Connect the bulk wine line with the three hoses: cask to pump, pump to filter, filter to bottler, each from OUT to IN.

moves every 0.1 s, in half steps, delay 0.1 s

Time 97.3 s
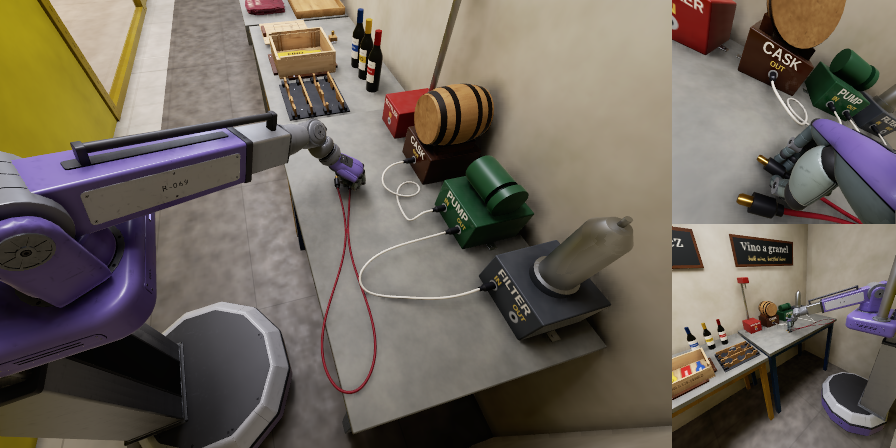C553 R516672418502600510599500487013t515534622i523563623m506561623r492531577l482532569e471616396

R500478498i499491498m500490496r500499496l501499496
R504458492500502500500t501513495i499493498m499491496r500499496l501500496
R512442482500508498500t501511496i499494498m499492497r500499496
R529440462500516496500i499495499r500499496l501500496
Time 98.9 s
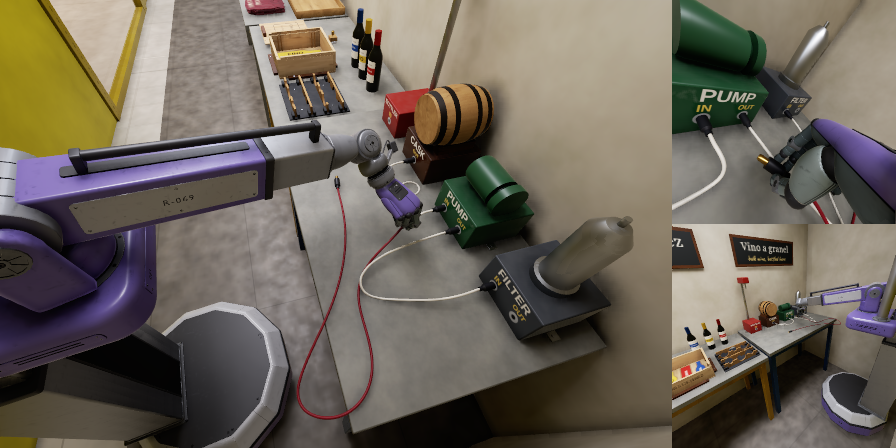C553 R551656366518598497569485429012t515535622i524562623m506560623r492528564l483531557e497606374

R551504391494530494500
R551506393492530496500
R549506393492532496500
R551506393492530496500
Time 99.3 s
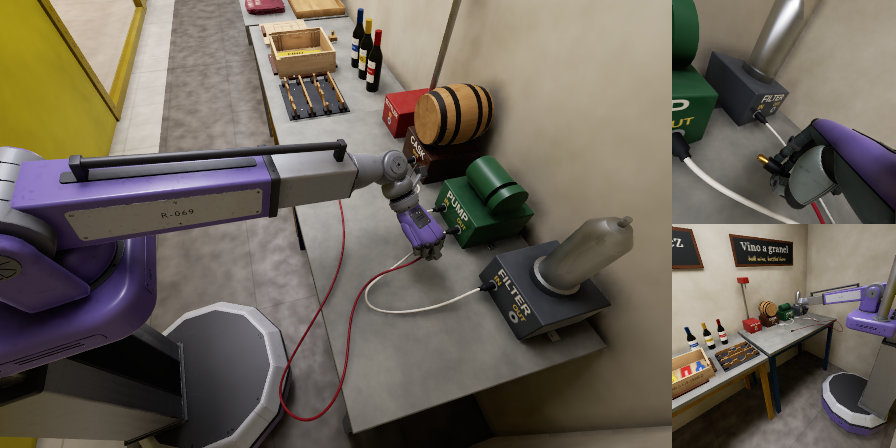C553 R561657345519598489553480417012t515535622i524562623m506560623r492528564l483531557e509608363

R551504393494530496500
R551506393494530496500
R551508395492530496500
R551516401492526498500t501515494i498492498m500491496
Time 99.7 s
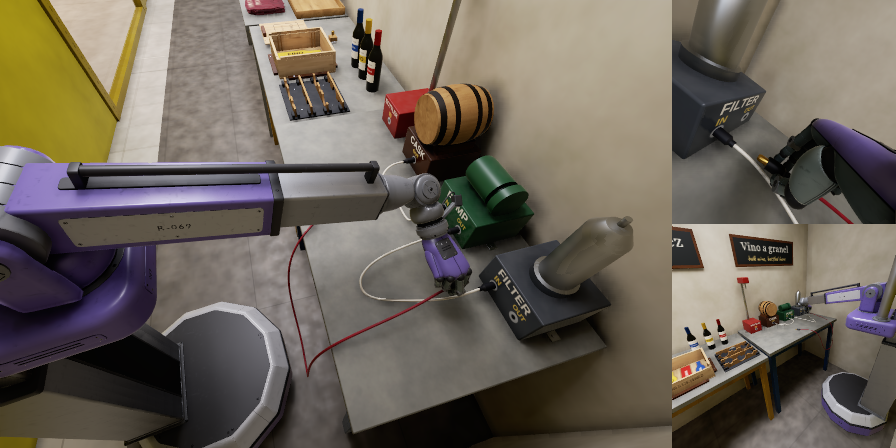C553 R571658324518596481534476409012t515535622i524562623m506560623r492528564l483531557e523611352

R553526413494518498500
R547532431498512498500t500513495i499493498m500492496
R533530454t500515494i499492498m499491496
R520520474t501516494
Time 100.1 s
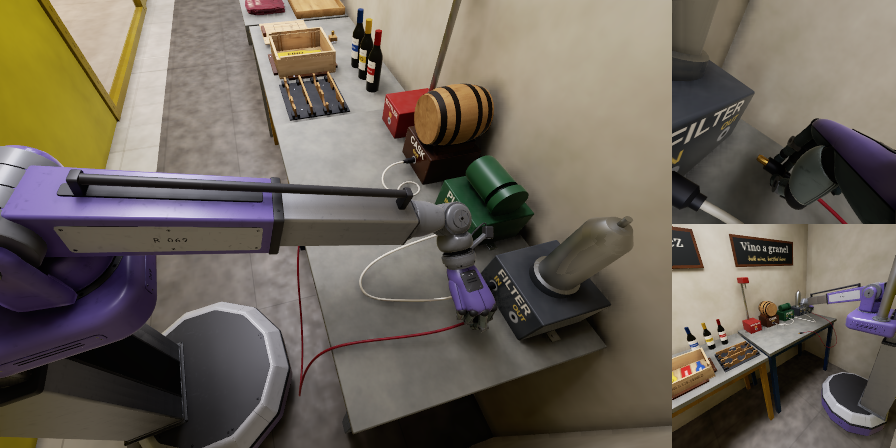C553 R581663308517596476523473406012t515534622i523562622m506560623r492528564l483531557e537617341

Rt501511496i499495499m500494497
hold
hold
hold
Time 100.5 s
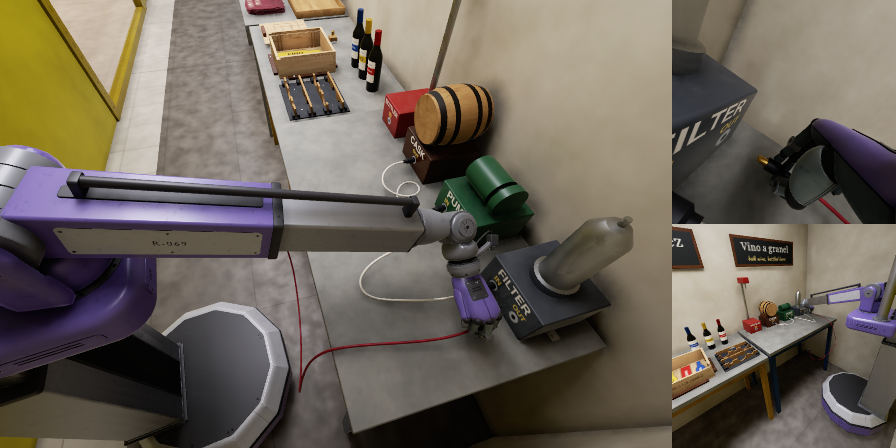C553 R583665306517596476522473406012t515534622i523562623m507560623r492528564l483531557e540619338

hold
hold
hold
hold
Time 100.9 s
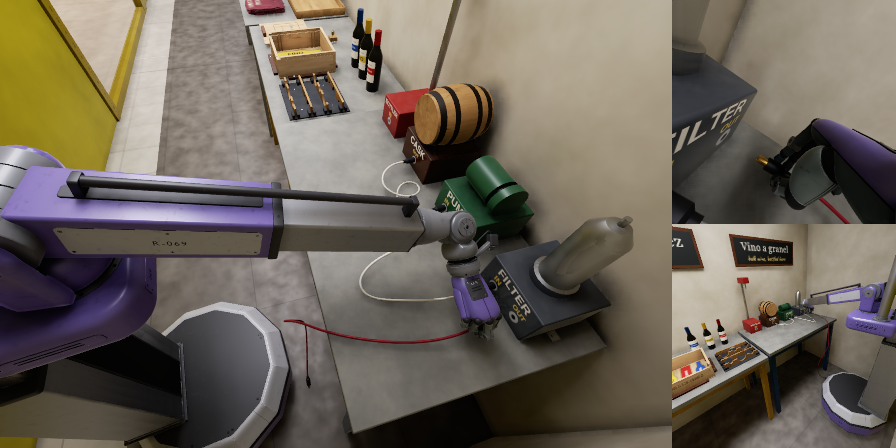C553 R583665306517596476523473406012t515534622i523562623m507560623r492528564l483531557e540619338

hold
R498498500
hold
hold
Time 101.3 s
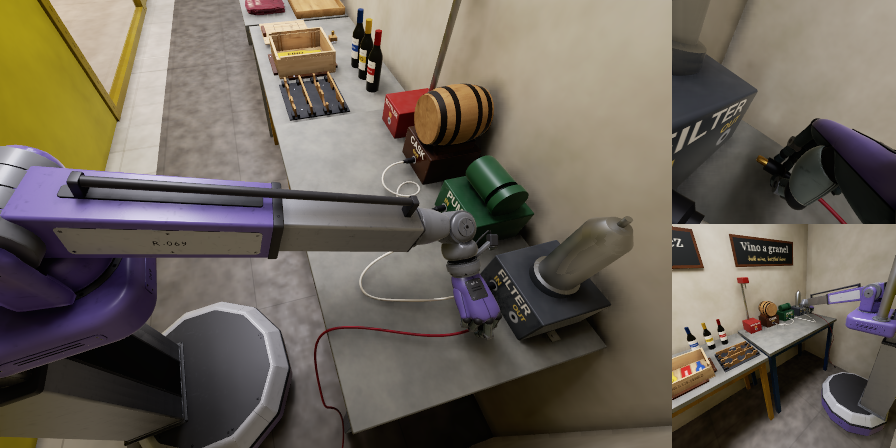C553 R583665306517596476523473406012t515534622i523562623m507560623r492528564l483531557e540619338

R498498500
hold
hold
hold
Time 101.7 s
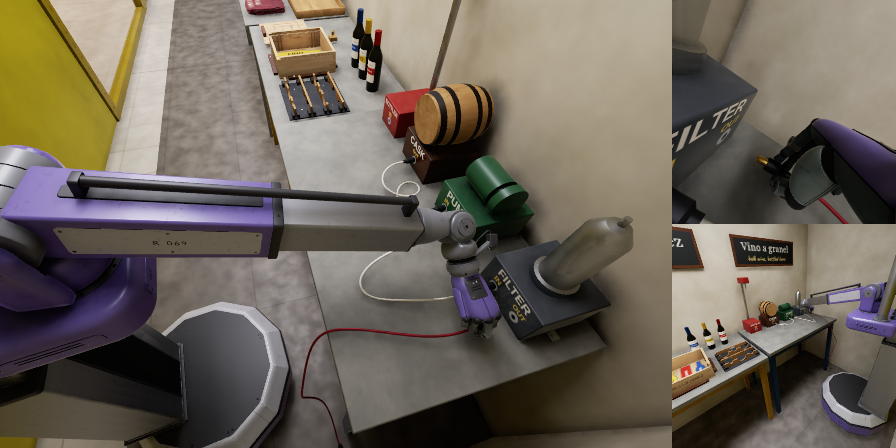C553 R582665306517596476523473406012t515534622i523562623m507560623r492528564l483531557e540619339

hold
hold
hold
hold
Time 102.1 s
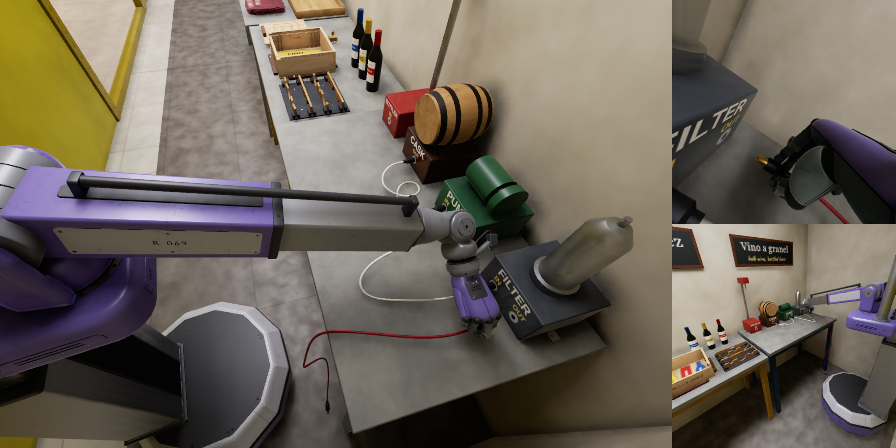C553 R582665306517596476523473406012t515534622i523562623m507560623r492528564l483531557e540619339

hold
hold
hold
hold
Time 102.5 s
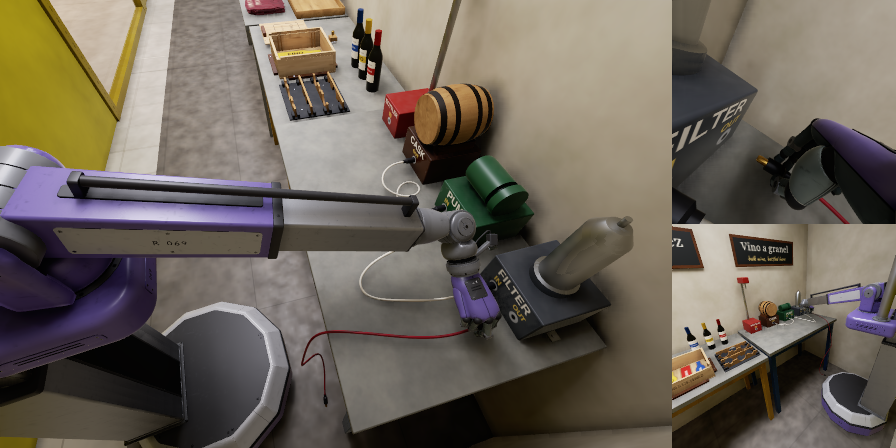C553 R582665306517596476523473406012t515534622i523562623m507560623r492528564l483531557e540619339

hold
hold
hold
hold
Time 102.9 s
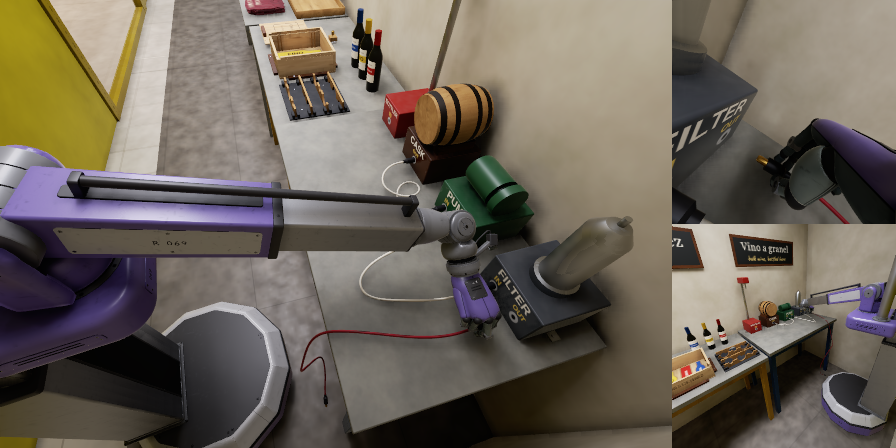C553 R582665306517596476523473406012t515534622i523562623m507560623r492528564l483531557e540619339

hold
hold
hold
hold
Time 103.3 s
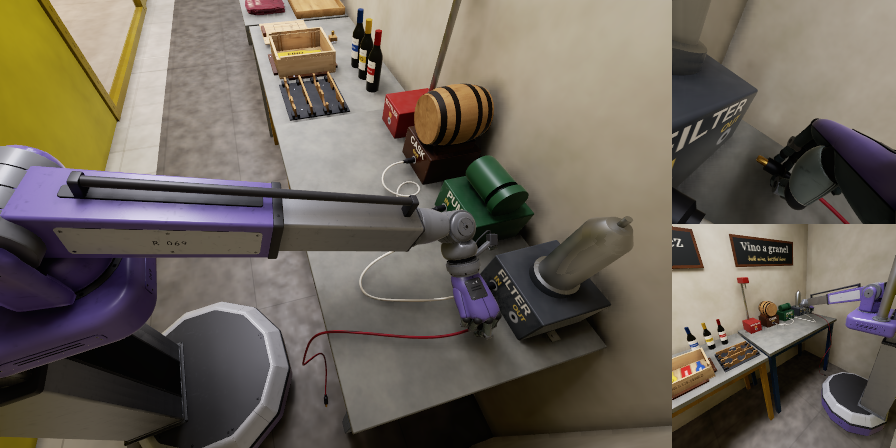C553 R582665306517596476523473406012t515534622i523562623m507560623r492528564l483531557e540619339

hold
hold
hold
hold
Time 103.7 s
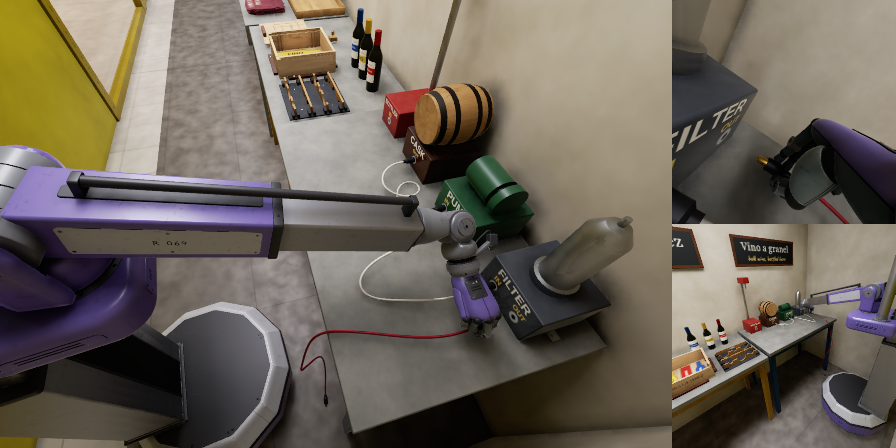C553 R583665306517596476523473406012t515534622i523562623m507560623r492528564l483531557e540619339

hold
hold
hold
hold
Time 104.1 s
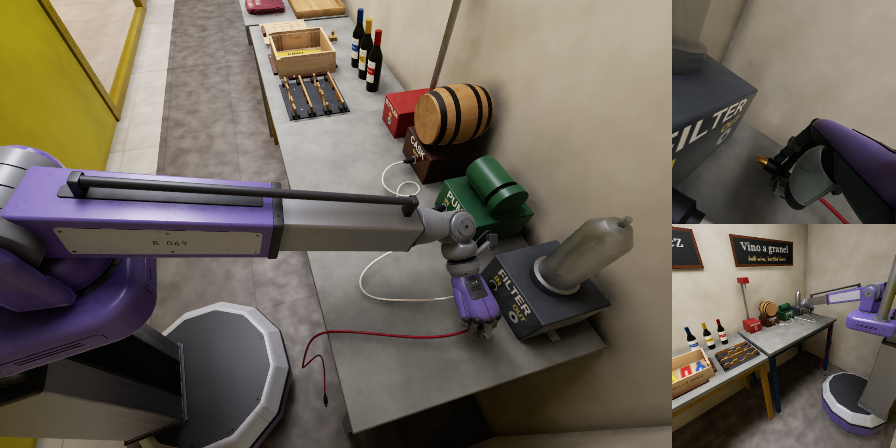C553 R583665306517596476523473406012t515534622i523562623m507560623r492528564l483531557e540619339

hold
hold
R510498502
R524498506
R542500511
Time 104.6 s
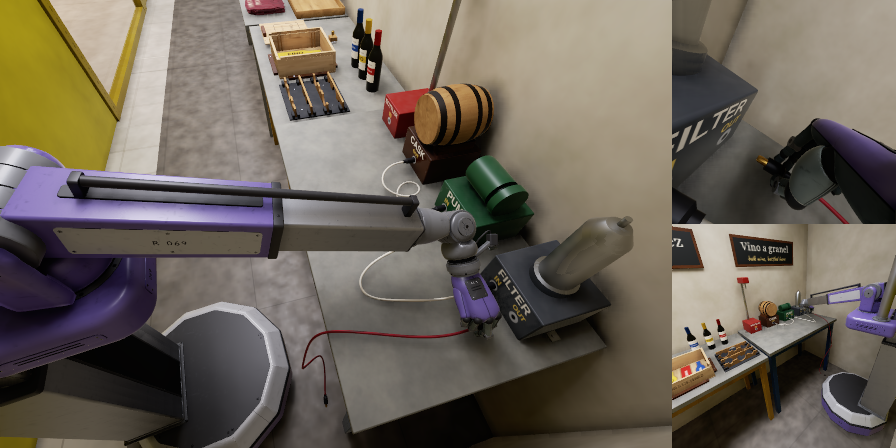C553 R583665306517596476522473406012t515534622i523562623m507560623r492528564l483531557e541619339

R552500515498500498500
R548500513
R536498510500500498500t501513496i499494499m499493498
R524498506t501515494i499493498m499492497
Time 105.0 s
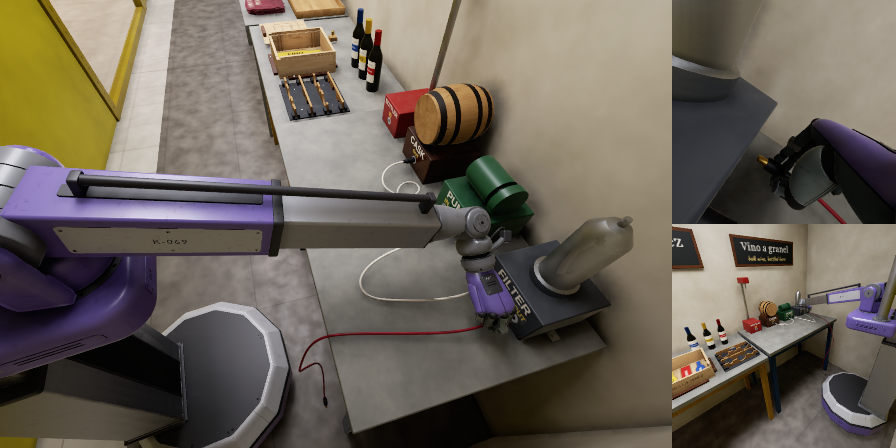C553 R592666309517595475522472407012t515534622i523562623m507560623r492528564l483531557e550620342

R518496504t500511496i500494499m499494498
hold
hold
Ri499495499
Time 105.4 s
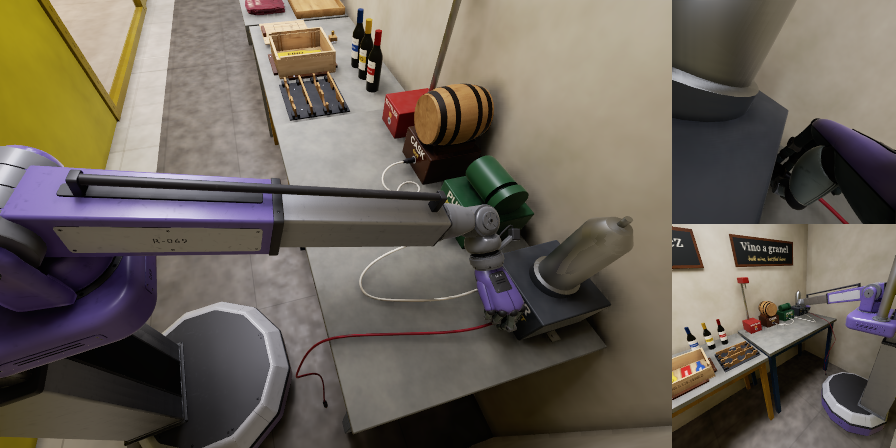C553 R596666310518595476522472407012t514534622i524562623m506560623r492528564l483531557e554620342

hold
hold
hold
hold
